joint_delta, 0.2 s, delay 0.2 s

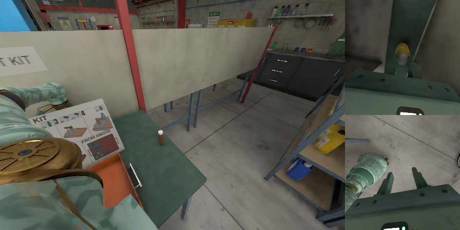R joints 80 78 -60 107 135 -128 50, 423 -436 229, 0 -1 -100, 40 -92 1, 50. L joints 77 101 -101 46 140 -83 -47, 157 805 103, -1 0 -100, 21 98 0, 26. Torso joints 312. Base. Head 40 38. Camera 142 56 560, 60 51 -62, 64 -77 0

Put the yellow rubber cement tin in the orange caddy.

R500500499496505498498500 L495538601542457419563474
